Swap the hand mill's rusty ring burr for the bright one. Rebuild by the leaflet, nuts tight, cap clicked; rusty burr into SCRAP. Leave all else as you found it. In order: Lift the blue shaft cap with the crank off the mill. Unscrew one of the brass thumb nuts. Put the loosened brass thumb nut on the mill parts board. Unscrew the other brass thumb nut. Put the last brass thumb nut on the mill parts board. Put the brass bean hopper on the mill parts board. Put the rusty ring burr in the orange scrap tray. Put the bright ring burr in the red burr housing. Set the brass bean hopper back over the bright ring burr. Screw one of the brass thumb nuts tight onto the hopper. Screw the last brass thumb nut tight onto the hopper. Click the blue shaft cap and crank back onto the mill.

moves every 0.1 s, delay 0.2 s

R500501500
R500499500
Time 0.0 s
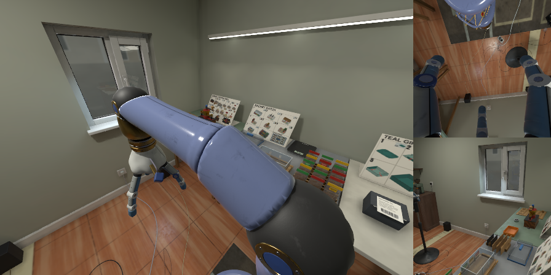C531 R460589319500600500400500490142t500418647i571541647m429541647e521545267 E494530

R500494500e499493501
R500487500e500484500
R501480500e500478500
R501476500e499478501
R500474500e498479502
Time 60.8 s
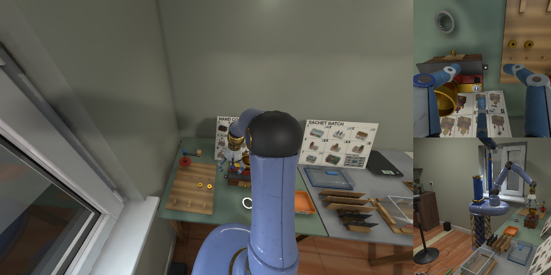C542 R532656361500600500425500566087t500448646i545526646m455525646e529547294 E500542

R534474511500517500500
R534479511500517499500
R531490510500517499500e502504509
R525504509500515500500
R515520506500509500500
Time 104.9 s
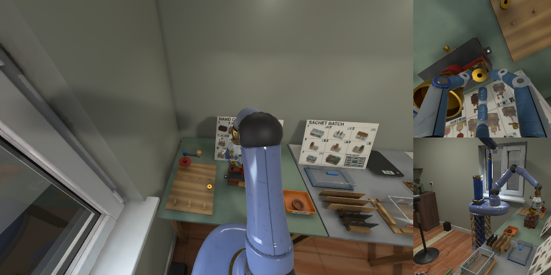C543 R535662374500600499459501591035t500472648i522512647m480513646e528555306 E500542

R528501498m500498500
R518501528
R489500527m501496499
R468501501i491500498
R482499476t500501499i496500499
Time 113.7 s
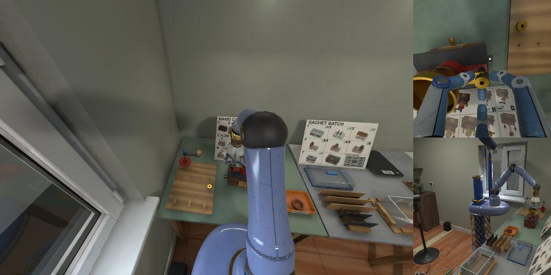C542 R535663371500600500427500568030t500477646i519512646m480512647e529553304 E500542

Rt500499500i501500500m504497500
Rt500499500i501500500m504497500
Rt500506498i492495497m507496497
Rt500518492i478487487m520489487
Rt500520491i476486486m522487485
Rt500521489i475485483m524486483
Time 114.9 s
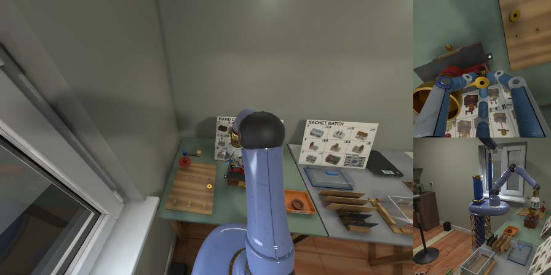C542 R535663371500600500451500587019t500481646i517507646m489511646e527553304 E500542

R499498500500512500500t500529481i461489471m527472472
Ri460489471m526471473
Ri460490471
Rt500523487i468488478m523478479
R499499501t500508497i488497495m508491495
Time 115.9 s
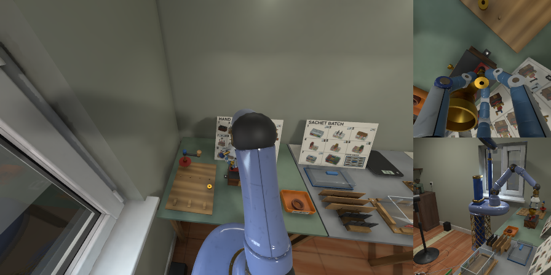C542 R535663371500600500498500600023t500479646i520503646m489514646e524554304 E500542

R499490500t500490499i507508500m486503500
R499482499t500491500i505509500m486502500
R496480496500495500500t500496500m491500500e497492489
R492483495500489500500i501504501m497499501
R488488493500484500500
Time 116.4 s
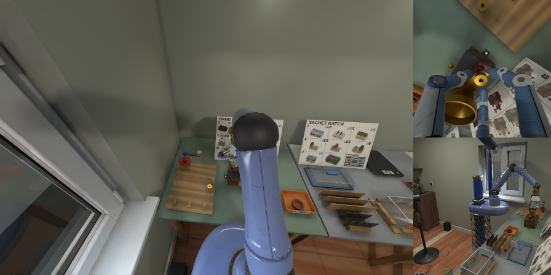C542 R535659371500600500498500600040t500470646i525510646m477516646e524552302 E500542

R486492492500482500500
R484498491500482500500i500501500
R482502490499482500500
R482507490499481500500
R484510490500481500500
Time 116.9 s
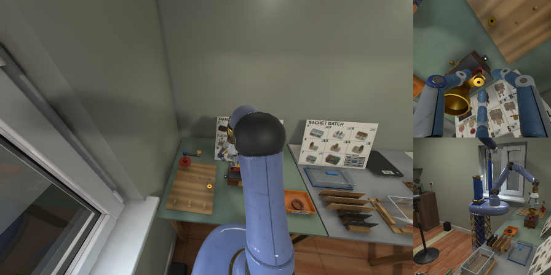C542 R528654367500600501471499596044t500470646i526514647m474515647e524549297 E500542

R486511492500482500500
R487512492500482500500
R488513493500482500500
R487514492500481500500
R486515492500481500500
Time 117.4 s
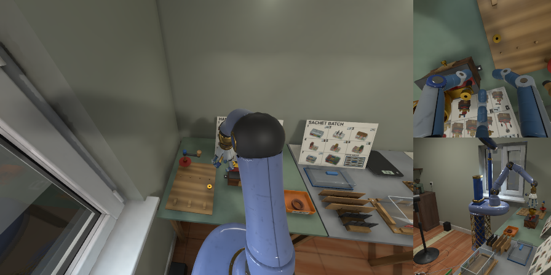C542 R520659362500600500440500580044t500470646i526515647m474515647e522548296 E500542

R486517492500482500500
R486518492500482500500
R486519491500482501500
R486519491500482501500
R485519492500482500500
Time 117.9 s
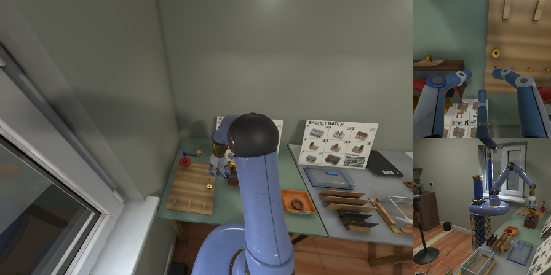C542 R513668358500600500416500555044t500470646i526515647m474515647e521550298 E500542

R485519492500481500500
R485518492500481500500
R488517492500484500500
R489515494500487500500
R494514496500492500500
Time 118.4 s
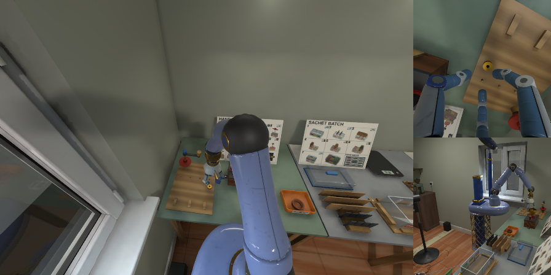C542 R505678353500600500403500523044t500470646i526515647m474515647e519553302 E500542

R497512498
R499508499
hold
hold
hold
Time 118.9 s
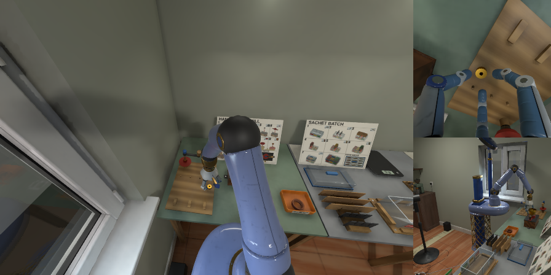C542 R501685351500600500401500510044t500470646i526515647m474515647e517557305 E500542

hold
hold
hold
R501499500
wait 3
R501505501t500504500i495497500m504497500
R501510501
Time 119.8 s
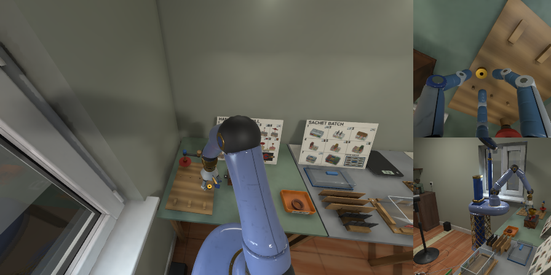C542 R502685351500600500401500511044t500470646i526515647m474515647e517556305 E500542

R501514501t500504501m505497500
R501516500t500504501i495497500m505497500
R501514500t500505500i495497500m505497500
R500510500t500506500i495497500m505497500
Rt500506500i495497500m505497500
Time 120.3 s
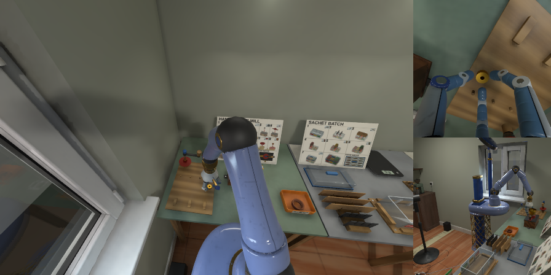C542 R502691352500600500401500511033t500475647i521512647m479512647e516560309 E500542

Rt500505500i500500499m505497500
Rt500502499i498499499m501499499
Rt500507496i490494495m509495495
Rt500512494i483490492m515491491
Rt500513494i483490491m516491491
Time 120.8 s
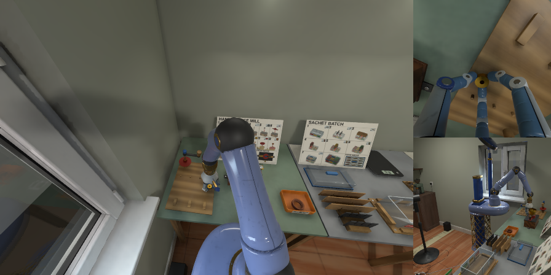C542 R502693352500600500401500511023t500480647i518510647m484510648e515561310 E500542

hold
Ri485491492
hold
hold
R500497500
R501493500
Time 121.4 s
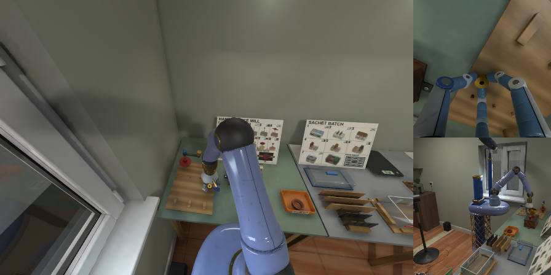C542 R502693352500600500401500511020t500481646i515509646m485509646e515561310 E500542

R502484500
R504474500e505485484
R511465502e510481480
R519460504t500513494i485490491m517492490e516480478
R529461506t500515493i483488490m519490489e520481480
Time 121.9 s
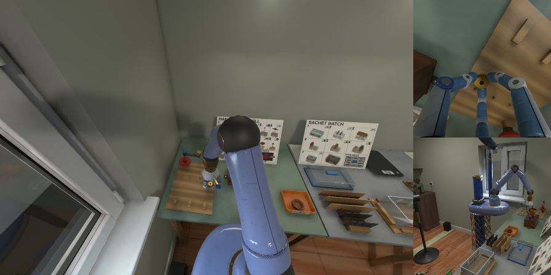C542 R503685352500600500401500511020t500481646i515509646m485509646e517557306 E500542

R535464507t500516492i481487488m521489487e521485483
R538466508t500517491i479487487m521489487e520487484
R539466508e518490485
R539467508t500517492
R539468508
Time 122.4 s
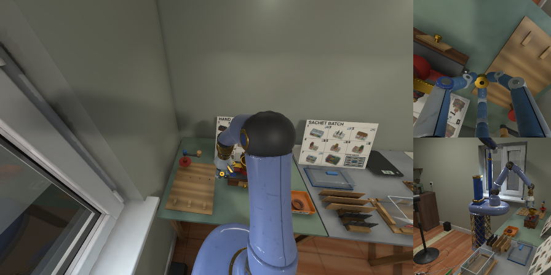C542 R520665356500600500401500511019t500482646i516509646m485509646e527548296 E500542

R540468509
R542470509
R544473509
R545477509
R547485510500500500500
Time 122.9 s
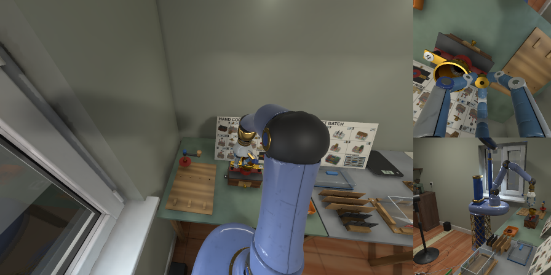C542 R542648360500600500401500511019t500482646i515509646m485509646e535544290 E500542

R548494510
R546510510
R541523509
R530531506
R518532503
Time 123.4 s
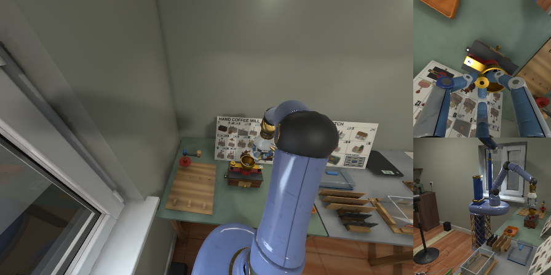C542 R567645365500600500401500510019t500482646i515509646m485509646e543547294 E500542

R508526501
R502517501
R500507500
R500502499500500500500
hold
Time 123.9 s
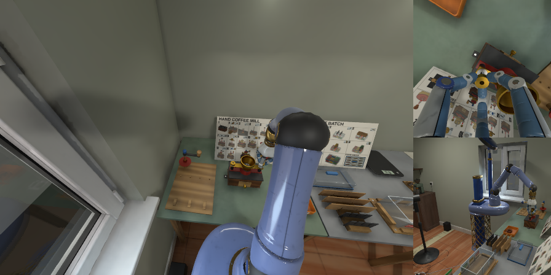C542 R574659367500600500401500510019t500482646i515509646m485509646e548552302 E500542

hold
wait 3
R500501500
R500503501
R499505501
R500505500
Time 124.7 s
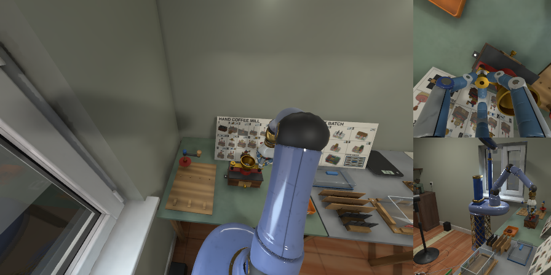C542 R574659367500600500401500510019t500482646i515509646m485509646e548552302 E500542

R500505500
R500503500
hold
hold
R500500500t500509496i488493494m512493494
